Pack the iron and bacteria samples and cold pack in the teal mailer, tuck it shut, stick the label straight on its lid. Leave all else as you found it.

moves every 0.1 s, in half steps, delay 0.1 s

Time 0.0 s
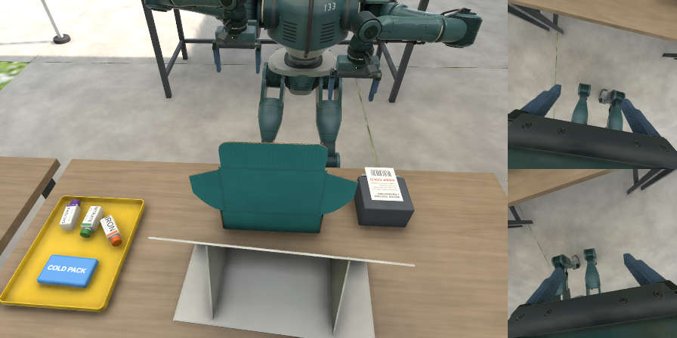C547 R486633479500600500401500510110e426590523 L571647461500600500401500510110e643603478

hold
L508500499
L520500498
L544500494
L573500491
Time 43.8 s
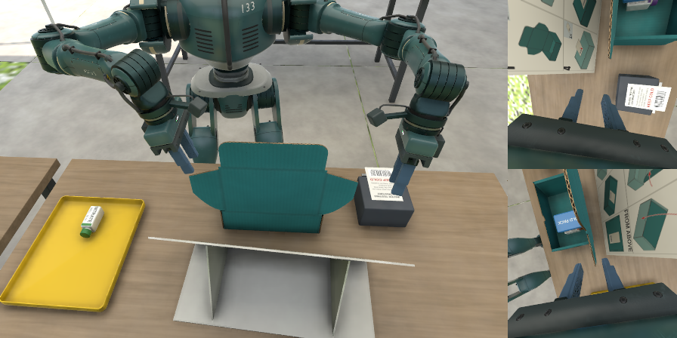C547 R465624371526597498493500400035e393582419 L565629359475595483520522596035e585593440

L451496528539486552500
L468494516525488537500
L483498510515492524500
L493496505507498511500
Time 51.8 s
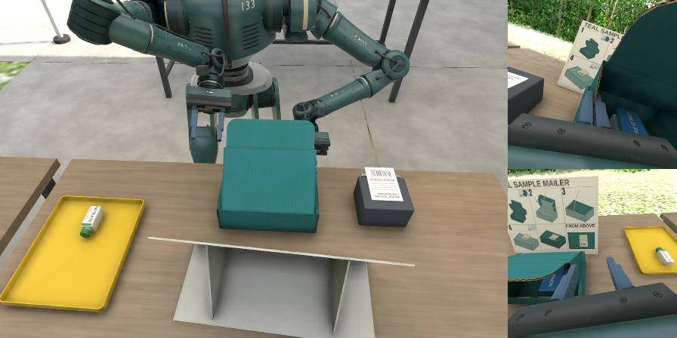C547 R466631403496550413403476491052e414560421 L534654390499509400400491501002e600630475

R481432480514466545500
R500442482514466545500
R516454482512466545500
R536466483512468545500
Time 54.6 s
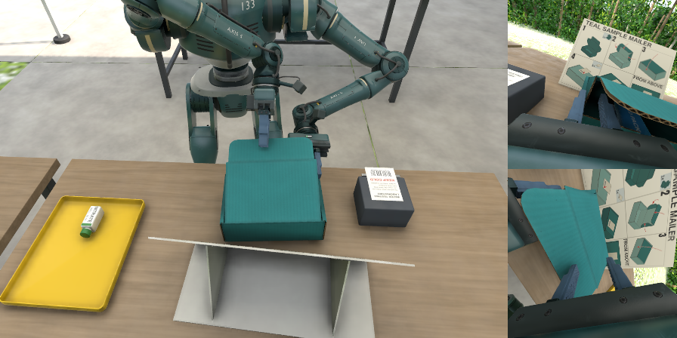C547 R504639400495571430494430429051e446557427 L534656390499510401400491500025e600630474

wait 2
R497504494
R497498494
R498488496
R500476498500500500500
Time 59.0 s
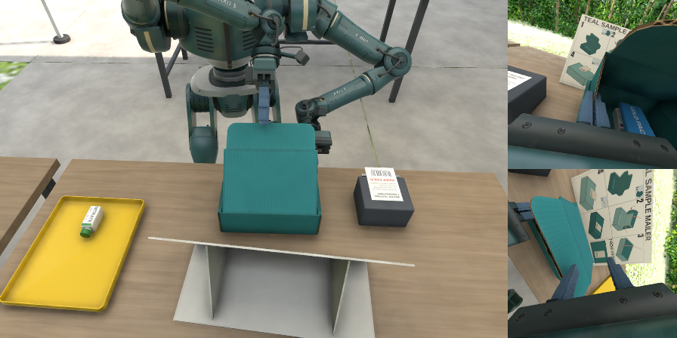C547 R504620400494571430494430429052e440548431 L535655391497514401400494502002e602628476

R498506502
R496514502498498500500
R495520505
R493524505500496500500
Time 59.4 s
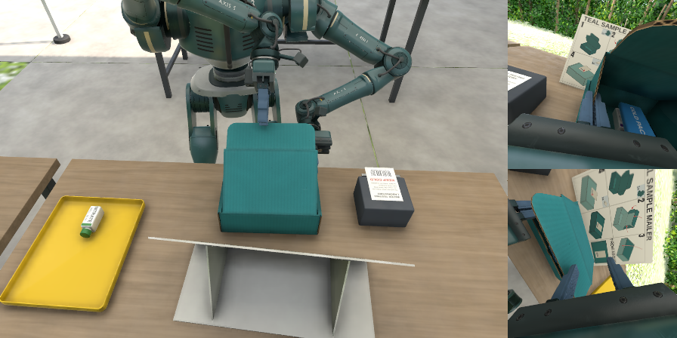C547 R503623401495571429495429430052e440549431 L535655391497514401400494502002e602628476

R493528505
R495530507500498500500
R499534508
R499530506
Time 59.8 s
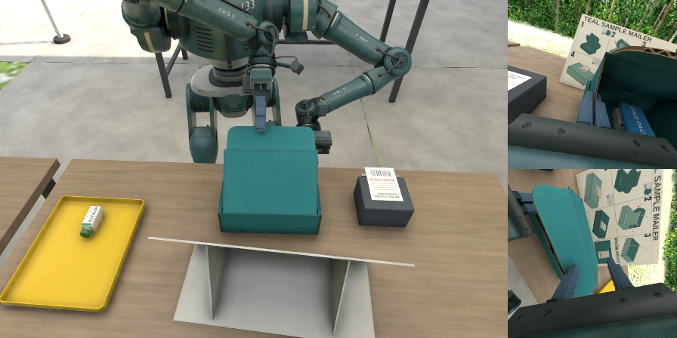C547 R502628402496571429496429430052e440550430 L535656391497514401400494502002e602628476

R498524502
R498518502
R500514502e508502501
hold
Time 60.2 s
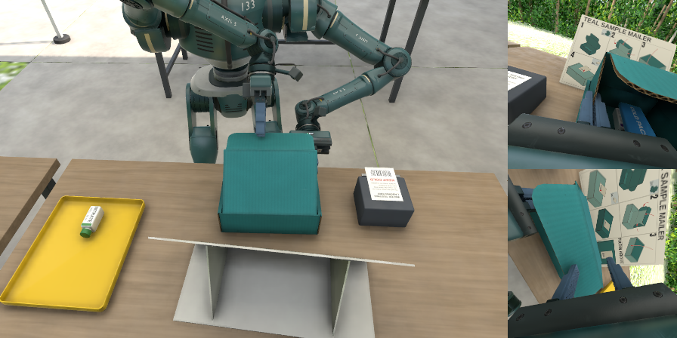C547 R502633403496570429496429430051e442552429 L535656391497514401400495502002e602628476

hold
hold
R500506500
R500510498
R500514496
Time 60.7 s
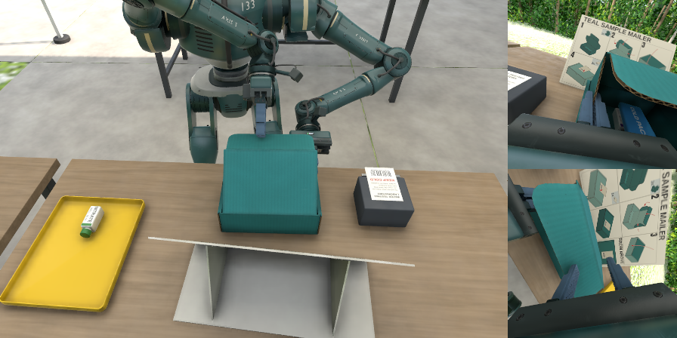C547 R502633402496570429496429430051e443553429 L535656391497514401400495502002e602628476

R499518492
R498524486
R498526482
R498522480
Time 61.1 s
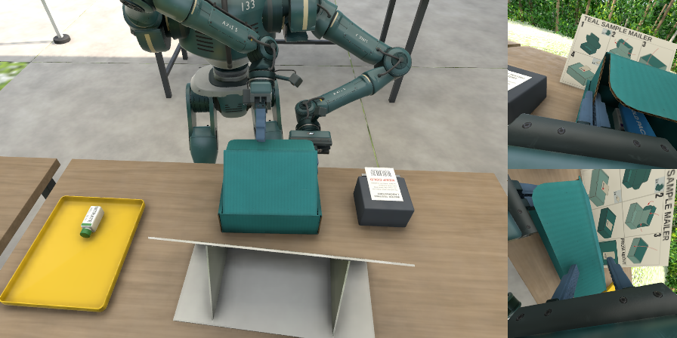C547 R502637401496571430496429429052e443555427 L535656391498515401400495502002e602628476

R498516480
R498510484
R499506488
R499504492
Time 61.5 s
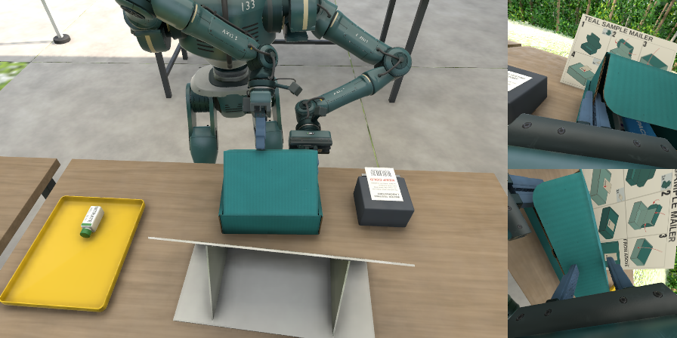C547 R502640398497571430496430429052e443557426 L535656391498515401400495501002e602628476

hold
hold
hold
L500500500500500500500
hold
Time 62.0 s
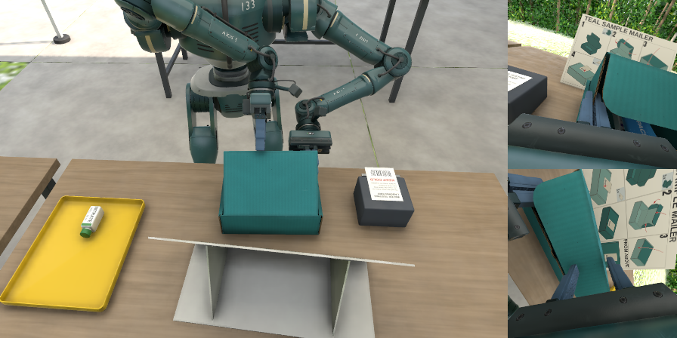C547 R502640398497571430496430429052e443557426 L535656391498515401400495501002e602628476

hold
hold
L500500500500500500500
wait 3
L500498500500500500522
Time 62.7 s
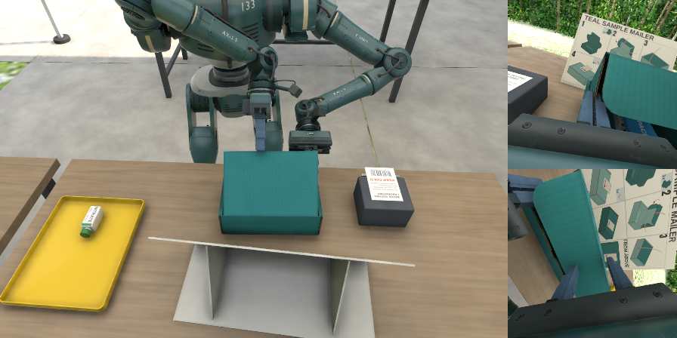C547 R502640398497571430496429429052e443557426 L535656391499516401400496501002e602628475

hold
hold
hold
hold
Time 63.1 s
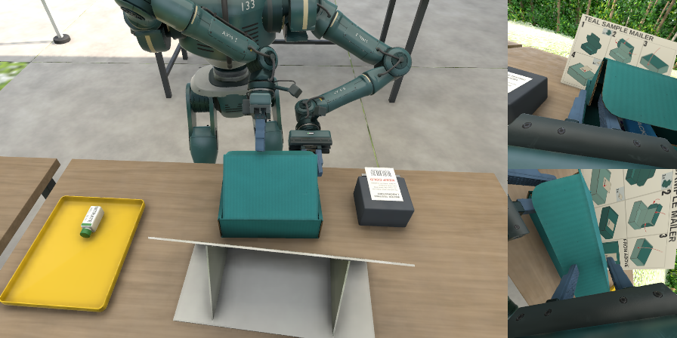C547 R502640397496571430496429429052e443557426 L535655391499516401400496501024e602628475

L500502500
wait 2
L500500502
L499498508499500504500
L499496520495500507500
L499494536495496505500
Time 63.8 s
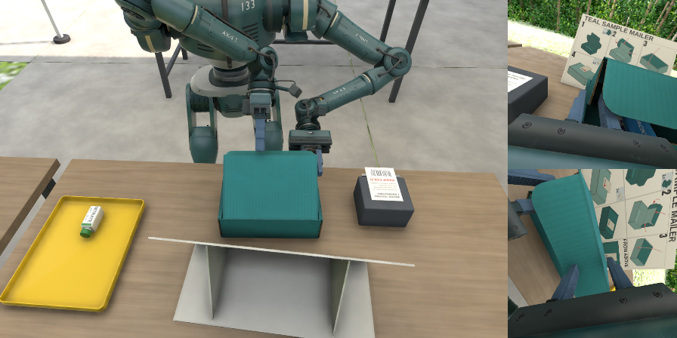C547 R502640397496571430496429429052e443557426 L535655392498515401400494501024e602628477

L504494550495492505500
L526492549497490504500
L549488536501488508476
L553476491510480519500
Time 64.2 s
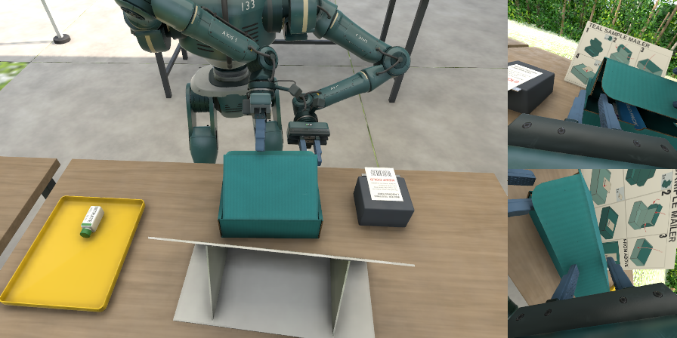C547 R502640397496571430496429429052e443557426 L538654402503512401401491496023e605626483

L546466446522472530500e502476469
L532460421527468537500e491484443
L524462420529468539500
L519466425529468539500
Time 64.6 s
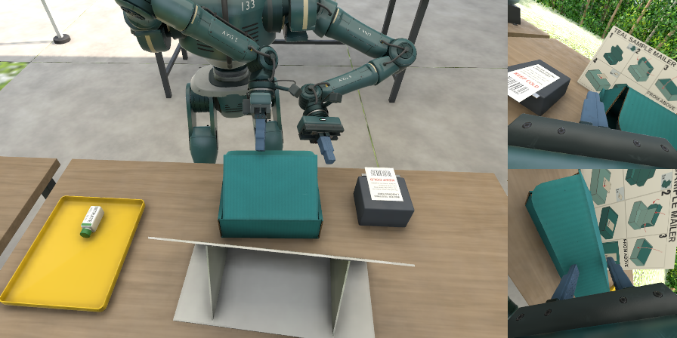C547 R502640397496571430496429429052e443557426 L547646391518529406408472473000e603623474

L513470430529468539500
L506478437529468539500
L499486442529468539500e456496425
L491492447529468539500e453494427
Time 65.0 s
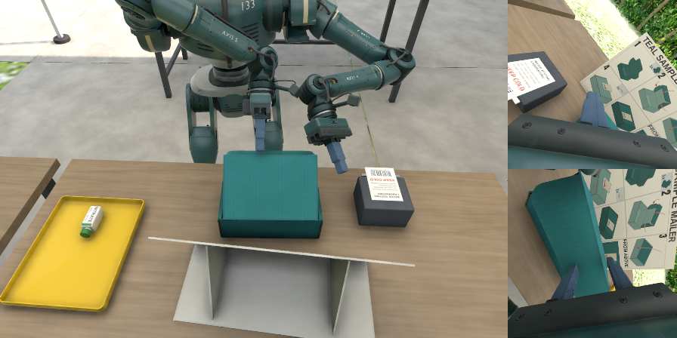C547 R502640397496571430496429429052e443557426 L549641377527554420428456446000e596623459

L488494449529468539500
L482500454529468539500
L479504458529468539500
L473508461527468537500
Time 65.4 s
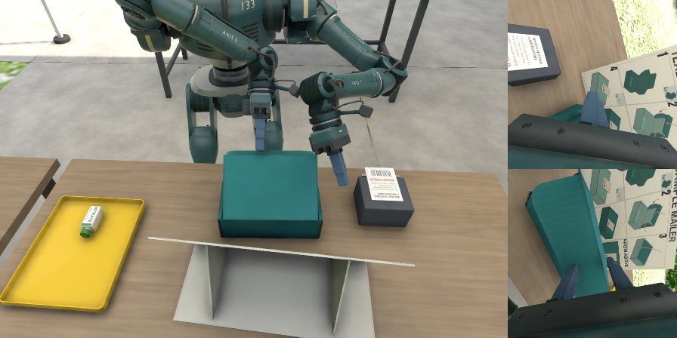C547 R502640397496571430496429429052e443557426 L546640366524577440457454423000e584622445

L469510464527468537500
L465514466527468537500
L462518469527468539500
L456524471527468539500
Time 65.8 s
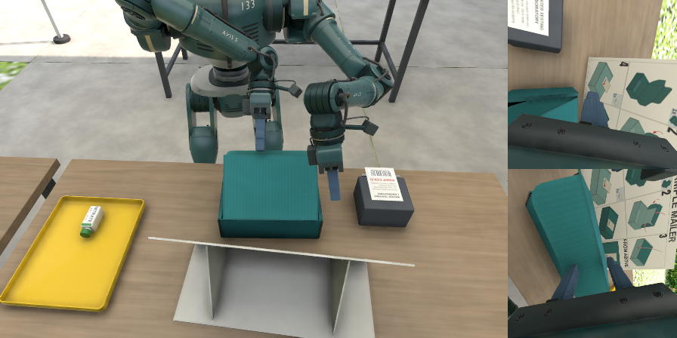C547 R502640397496571430496429429052e443557426 L541642359514590460484462409000e574621437

L453526476527468537500
L445534481527468537500
L439538483527468539500
L434544488527468539500
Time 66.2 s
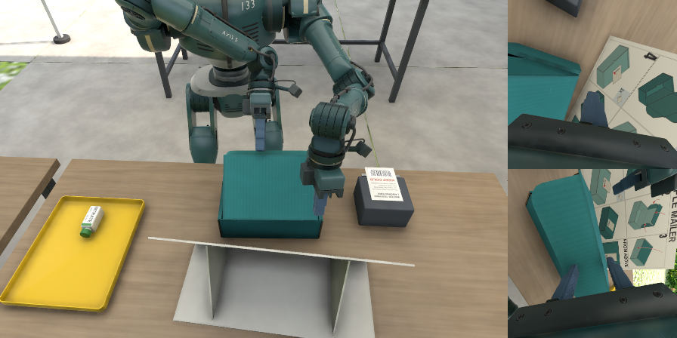C547 R502640397496571430496429429052e443557426 L531647354495598480515481403000e560619430

L430550491527468537500
L425554493527468537500
L423552498525470535500
L431550511517480526500
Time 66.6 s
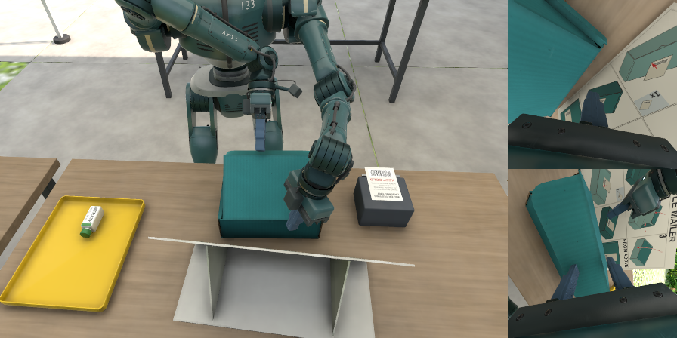C547 R502640397496571430496429429052e443557426 L514659352466594498541513410000e544618426

L443544525510490513500e494538513
L463526529
L485508524500498502500
L496500519
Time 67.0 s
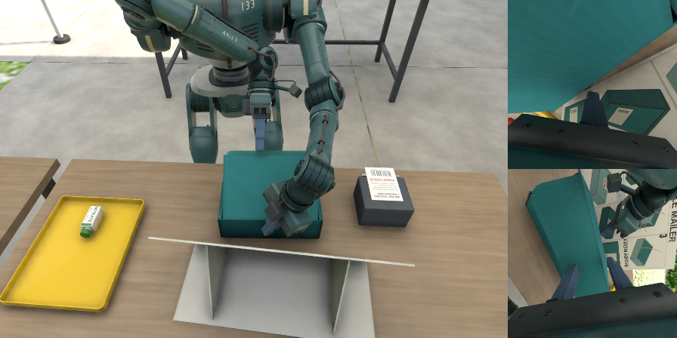C547 R502640397496571430496429429052e443557426 L503666357458591501546522414000e544626429

L500502512500500500500
L499502506
hold
hold
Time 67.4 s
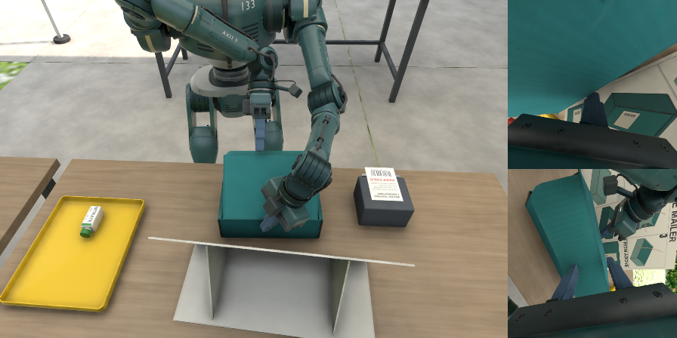C547 R502640398496571430496430429052e443557426 L503666358458591501546522414000e546628430

hold
R500502496500500500500
R499506494
R500512488502498500500
R500516484504498500500
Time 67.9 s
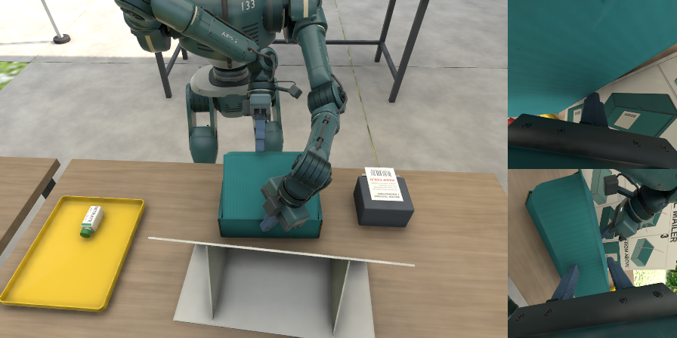C547 R502641397496571430496430429052e443557426 L503666358458591501546522414000e546628430

R500522482506498499500
R499526480508498501500
R499528480512498500500
R499530480516500500500
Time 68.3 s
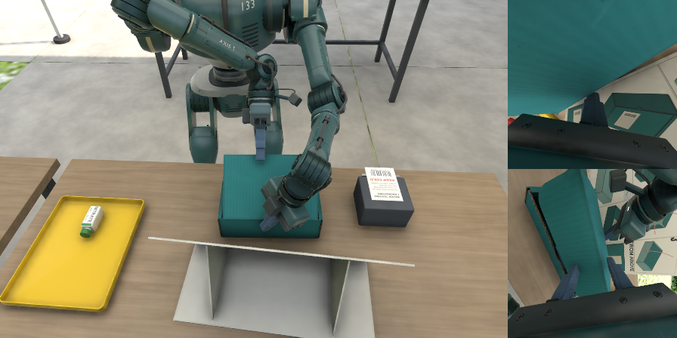C547 R502645394498575434498434425052e441560424 L503666358458591501546522414000e546628430

R500532482520500498500
R498532486522500497500
R499534494522500499500
R498536502524500499529
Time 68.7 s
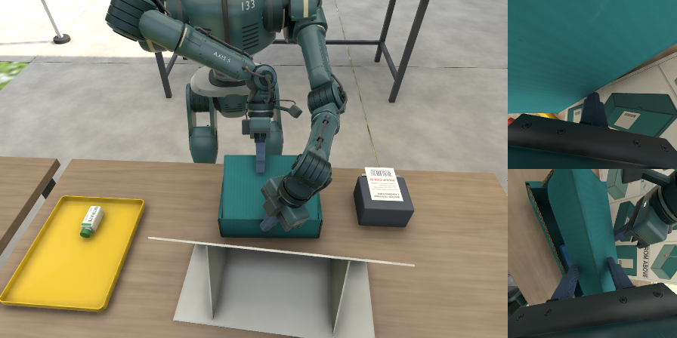C547 R502652392498585448498448415053e437567420 L503666358458591500546522414000e546628430

R499532506526502499500
R499526510526502499500e491522491
R500516516526500499500
R501510520526500499500
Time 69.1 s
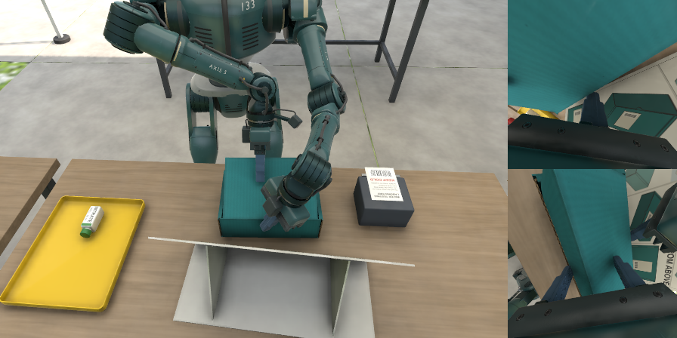C547 R502657394499593464497464407083e435571418 L503666359458591501546522414000e546628430

R501510522524500499500
R501514522522500499500 L500500500
R500520518514500500500
R500526512508500501500
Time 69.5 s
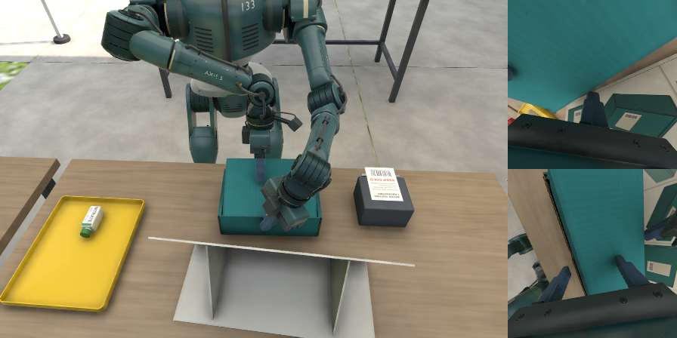C547 R502658397499597477496477403083e433574416 L503666359458591501546523414000e546628430

R501530508
R501528506
R500524504
R500518502
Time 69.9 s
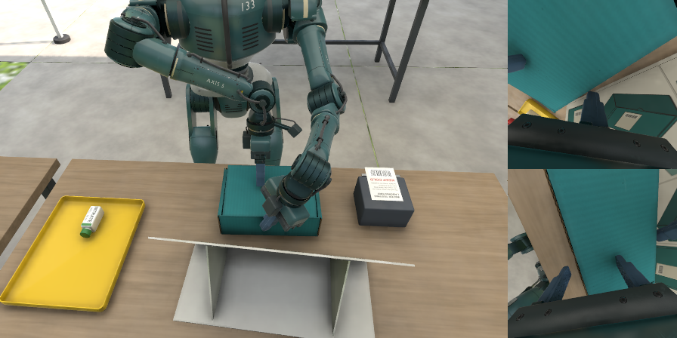C547 R502664398499598479496479402082e434578416 L503666359458591501546523414000e545628430

R500514502
hold
hold
R500504500
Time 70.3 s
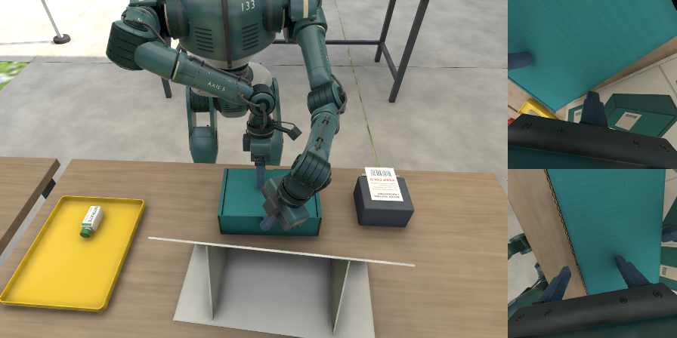C547 R502665398499598479496479402082e434579415 L503666359458591501546523414000e545628430

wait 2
R500496500 L500494496
R500484502 L501484494500500500540
R498456500e491470505 L501460494500500500540
R490436499e479460507 L506442499496502500500
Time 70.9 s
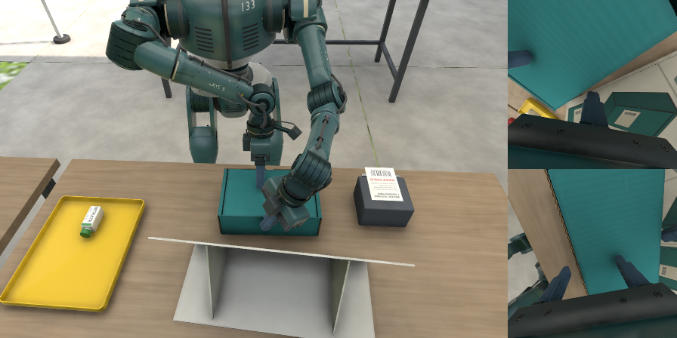C547 R502663399499598479496479402082e434577416 L503664358458591501546523414007e545626429

R461446497e454460506 L528446517486506500500
R433470494e430472503 L553468536476510501500
R412484493e412480503 L569482550470514502500
R394492491e398484509 L580488562464518501500
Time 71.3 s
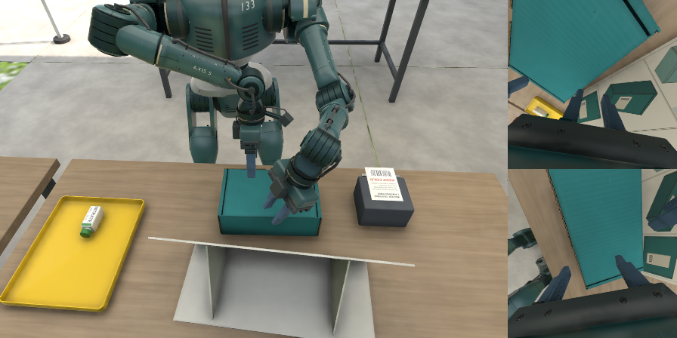C547 R492653398499598479497479402082e421570417 L510654363458590492542512410040e558632435

R382498491e389486516 L592490571460520501500
R388500492500500500500e396492521 L596492577458520501500
R408500493e416494523 L596492577456522502500
R437500494 L597494579456522502500
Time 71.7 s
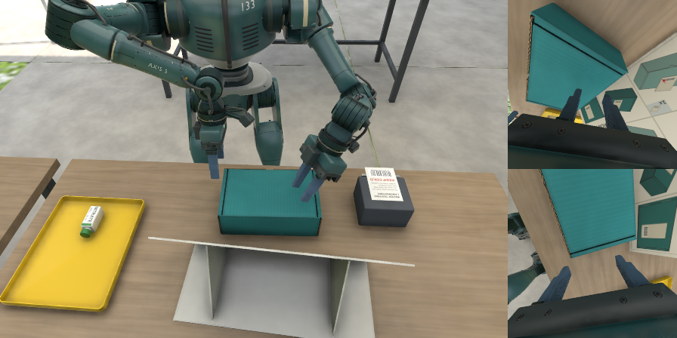C547 R471653396499598479496479402082e404568420 L527652375456586474531487406040e575641451

R463502497 L598494576456522502500
R484500500 L600494574454522502500
L600496572454522502500e545500654
R500500500 L602498570454522502500e518508645
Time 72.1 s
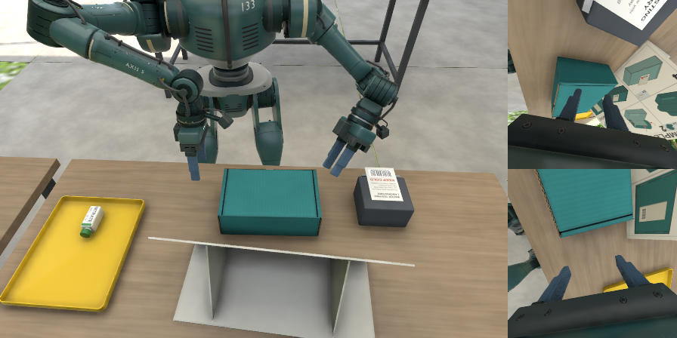C547 R462653395499598479497479402082e395568422 L550650393449572452515453413040e595644488

L605504563452522500500e490520626
L607516553452522500500e470532595
L606526539452522500500e461534557
L596534522456520502500e466530520
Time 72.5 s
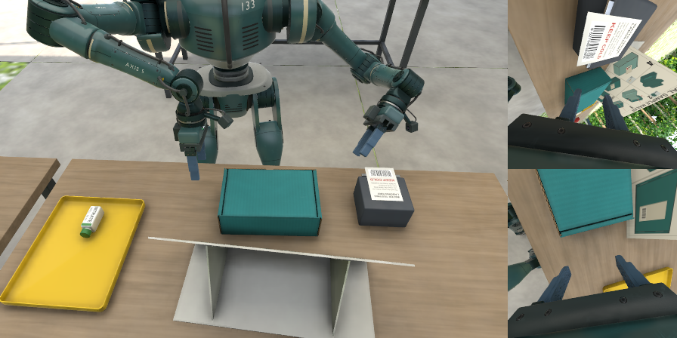C547 R462653395499598479497479402082e395568422 L571651405440553440502426433040e590650509

L580536510464516501500
L555530503476512501500
L532518500486508500500
L512508500
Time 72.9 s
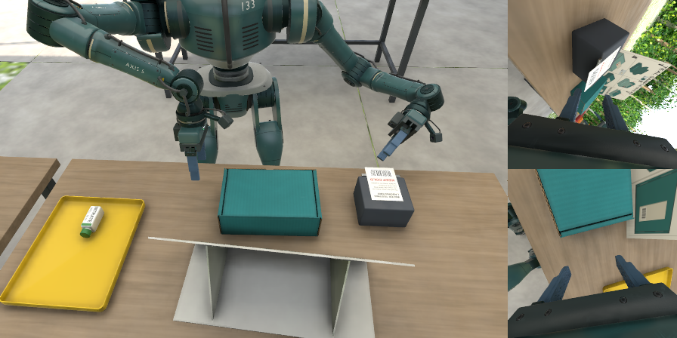C547 R462653395499598479497479402082e395568422 L586657408433537436497412452040e587653507

hold
hold
L499504494500498500500e502510498
L494506487
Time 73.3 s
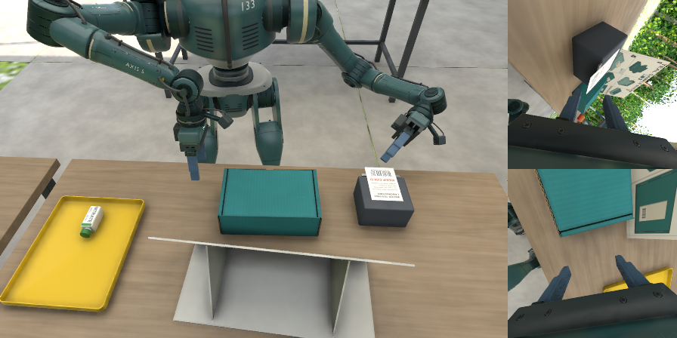C547 R462653395499598479497479402082e395568422 L587657408433537436496412453040e587653507

L488508481
L481508480
L479512480
L479512480
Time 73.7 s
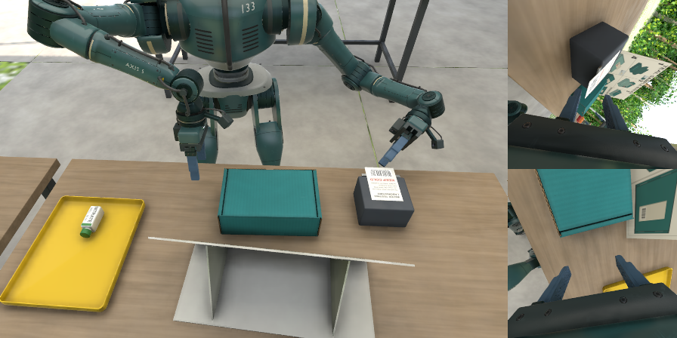C547 R462653395499598479497479402082e395569423 L584659404433537435496412453040e587655505

L484510486
L491506491
hold
L500500498
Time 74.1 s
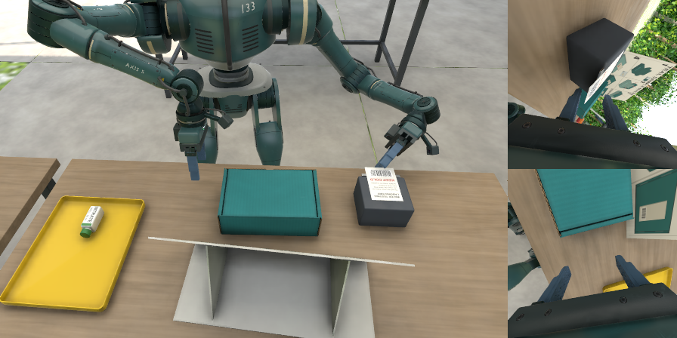C547 R462653395499598479497479402082e395569423 L581661401433537435496412453040e586656503

L500500500500500500472
hold
hold
hold
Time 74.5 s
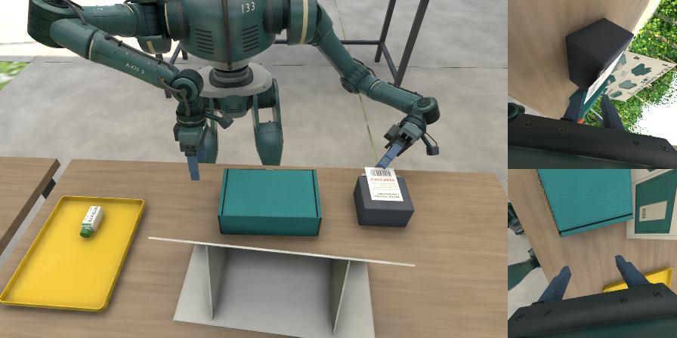C547 R462653395499598479497479402082e395569423 L581661401433537435496412453028e586656503

hold
hold
hold
L500492498
